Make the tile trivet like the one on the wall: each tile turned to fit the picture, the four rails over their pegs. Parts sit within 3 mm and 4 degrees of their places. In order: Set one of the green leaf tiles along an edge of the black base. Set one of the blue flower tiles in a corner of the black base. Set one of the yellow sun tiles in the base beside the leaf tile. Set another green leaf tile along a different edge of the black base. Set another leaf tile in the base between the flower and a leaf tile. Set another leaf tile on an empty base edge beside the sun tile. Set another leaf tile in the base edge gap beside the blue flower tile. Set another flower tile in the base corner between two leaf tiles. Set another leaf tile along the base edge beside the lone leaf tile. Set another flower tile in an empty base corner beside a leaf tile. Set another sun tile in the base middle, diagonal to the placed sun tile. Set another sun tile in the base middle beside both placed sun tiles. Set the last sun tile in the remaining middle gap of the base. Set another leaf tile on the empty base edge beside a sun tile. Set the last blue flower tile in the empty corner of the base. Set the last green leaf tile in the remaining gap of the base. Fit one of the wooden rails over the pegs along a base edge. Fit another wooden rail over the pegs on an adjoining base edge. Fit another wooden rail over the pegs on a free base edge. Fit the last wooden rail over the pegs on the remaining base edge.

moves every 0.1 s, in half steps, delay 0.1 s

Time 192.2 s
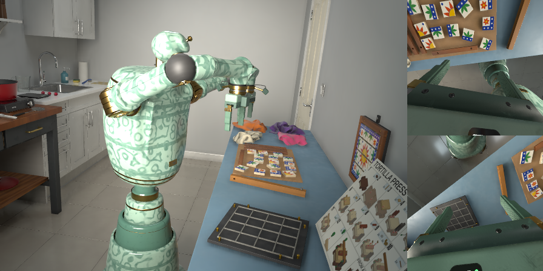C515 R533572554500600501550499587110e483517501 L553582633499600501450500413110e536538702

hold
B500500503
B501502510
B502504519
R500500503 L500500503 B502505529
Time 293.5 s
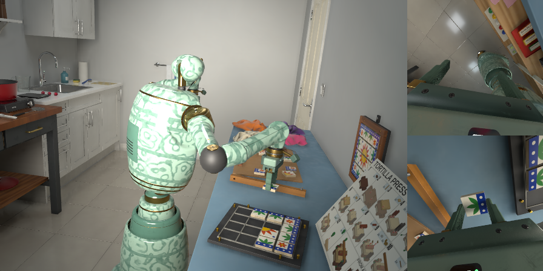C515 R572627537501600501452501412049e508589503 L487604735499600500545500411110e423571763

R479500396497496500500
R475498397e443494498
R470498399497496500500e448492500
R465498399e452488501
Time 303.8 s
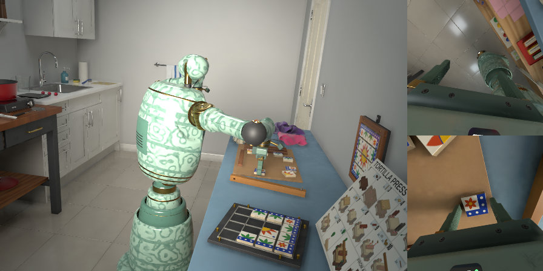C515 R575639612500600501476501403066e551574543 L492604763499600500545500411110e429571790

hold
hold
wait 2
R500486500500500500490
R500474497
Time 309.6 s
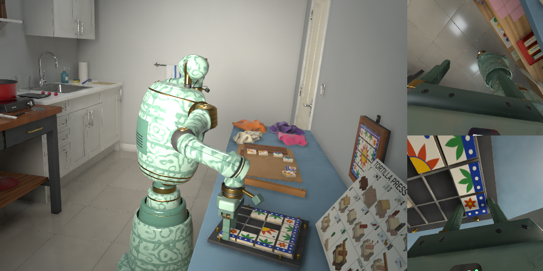C515 R529637472503600501462502408056e486583532 L492604763499600500545500411110e429571791

R501474501500500500497
R507468510500498500500
R515470522
R527472540500498500500e483498505
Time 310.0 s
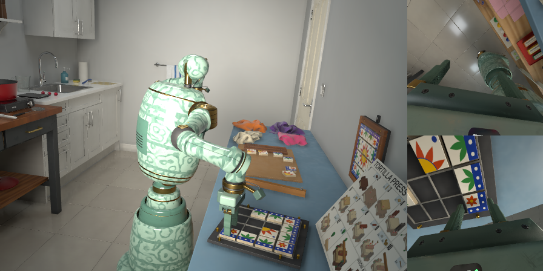C515 R530632474503600500463502407053e485579532 L492604763499600500545500411110e429571791

R541478558500496500500
R550484574500496500500
R557488587500496500500
R557492589500496500500e496510501
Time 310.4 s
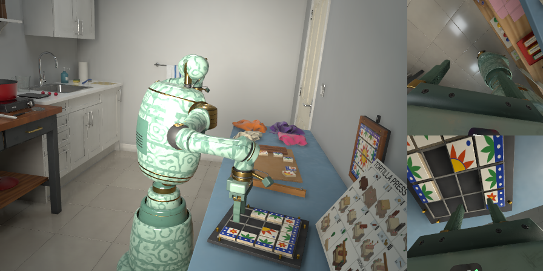C515 R540627487503600500465501406053e481579533 L492604763499600500545500411110e429571791

R557498592e503518500
R555500594503496500500e511516498
R554500595503496500500e520512495
R551500598503496500500e523516495
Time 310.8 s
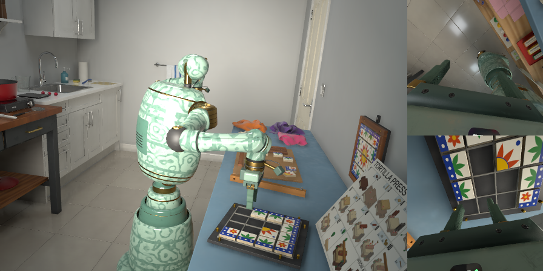C515 R550627505503600500467501406053e482582533 L492604763499600500545500411110e429571790

R548500598501496499500
R548500598500496500500
R545500598501496501500
R542502600503496500500e548518493
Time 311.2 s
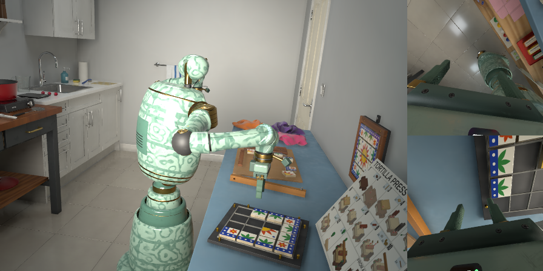C515 R562626529502600499470500404053e491584531 L492604763499600500545500411110e429571791

R540500600503496500500
R538500602501496499500
R535500604501496499500
R532500604503496500500e575506498
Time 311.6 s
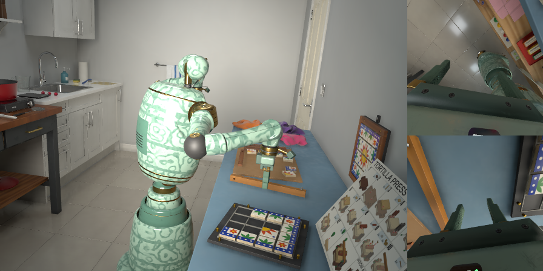C515 R570627548502600500473500404053e500587530 L492604763499600500545500411110e429571791

R531500603501496501500e582506505
R528500606501496501500
R525498605501496499500
R522498605501496499500
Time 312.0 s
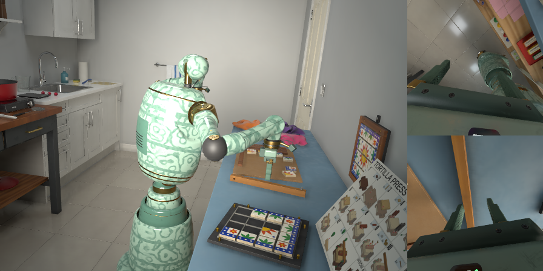C515 R576627571501600500476500403053e517587531 L492604763499600500545500411110e429571791

R521498607503496500500
R517500605503496500500
R514500608503496500500
R512500609503496500500
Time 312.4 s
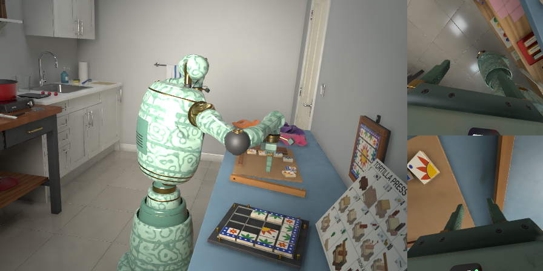C515 R581627597501600500479500402053e543577538 L492604763499600500545500411110e429571791

R511500608501496501500
R508498608501496501500e590446572
R507498609503496500500e584448580
R502498610503496500500
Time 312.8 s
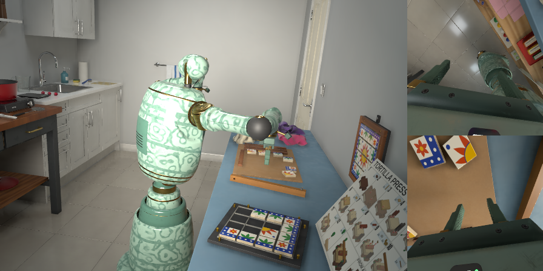C515 R582627618500600499481499402053e558569550 L492604763499600500545500411110e429571790

R501500609503496500500
R498500609503496500500
R495500609503496500500
R494500610503496500500
